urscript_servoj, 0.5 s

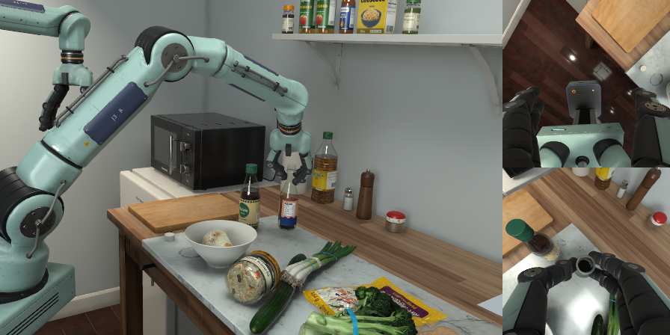R joints 28 25 -18 74 6 54 19, 632 -678 203, 53 -1 -85, -1 -100 1, 13, tips 0 -23 176, 15 12 178, -15 14 178. L joints -41 35 -2 74 -46 102 101, 529 -60 313, 0 0 -100, 0 -100 0, 152, tips 0 92 177, 15 -91 178, -15 -91 178. Torso joints 535. Camera -729 -817 554, 95 18 -24, 20 -98 5
servoj([0.4935, 0.4292, -0.3076, 1.2985, 0.1081, 0.9436, 0.3263]) # right
rq_move(233) # right
set_thumb([0.000, -0.023, 0.176]) # right
set_index([0.015, 0.012, 0.178]) # right
set_middle([-0.015, 0.014, 0.178]) # right
servoj([-0.7087, 0.6060, -0.0315, 1.2930, -0.8025, 1.7735, 1.7559]) # left
rq_move(0) # left
set_thumb([0.000, 0.092, 0.177]) # left
set_index([0.015, -0.091, 0.178]) # left
set_middle([-0.015, -0.091, 0.178]) # left
set_torso([0.535])

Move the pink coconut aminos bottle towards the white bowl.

servoj([0.7212, 0.3795, -0.1929, 1.3274, 0.1172, 1.2054, -0.2218]) # right
rq_move(255) # right
set_thumb([0.000, -0.007, 0.171]) # right
set_index([0.015, 0.000, 0.173]) # right
set_middle([-0.015, 0.003, 0.174]) # right
servoj([-0.7087, 0.6054, -0.0315, 1.2944, -0.8023, 1.7720, 1.7565]) # left
